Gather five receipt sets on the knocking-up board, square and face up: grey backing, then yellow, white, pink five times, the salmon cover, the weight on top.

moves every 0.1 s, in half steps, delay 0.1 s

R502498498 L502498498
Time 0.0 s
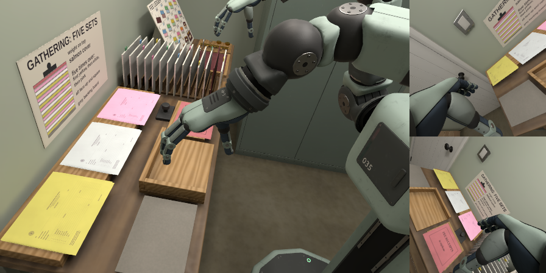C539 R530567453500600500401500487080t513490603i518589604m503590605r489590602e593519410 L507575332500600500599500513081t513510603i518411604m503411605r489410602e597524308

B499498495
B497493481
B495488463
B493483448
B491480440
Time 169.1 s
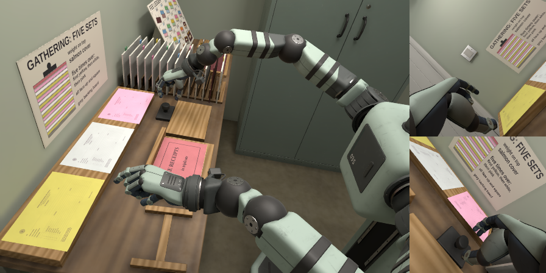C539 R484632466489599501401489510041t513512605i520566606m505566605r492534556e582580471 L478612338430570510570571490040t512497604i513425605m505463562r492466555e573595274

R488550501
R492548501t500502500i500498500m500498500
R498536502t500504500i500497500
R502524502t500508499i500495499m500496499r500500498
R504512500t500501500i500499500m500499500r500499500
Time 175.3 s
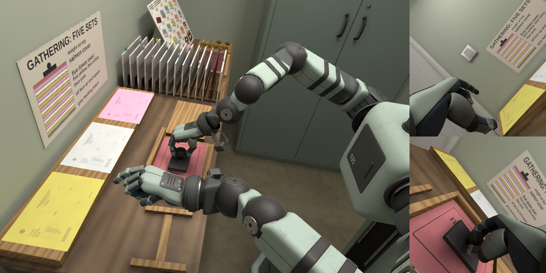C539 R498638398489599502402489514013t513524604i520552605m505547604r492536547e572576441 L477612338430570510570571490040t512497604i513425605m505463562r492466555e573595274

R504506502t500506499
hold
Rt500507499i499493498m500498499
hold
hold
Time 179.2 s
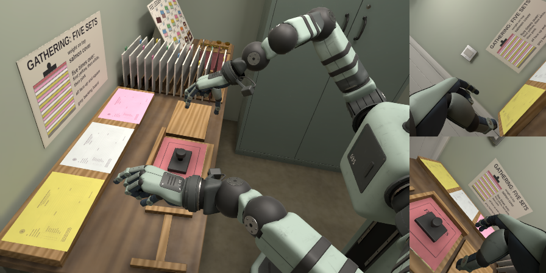C539 R511608416490599501402490514070t512498605i520581606m506580605r492534555e590555456 L478612338430570510570571490040t512497604i513425605m505463562r492466555e573595274

done
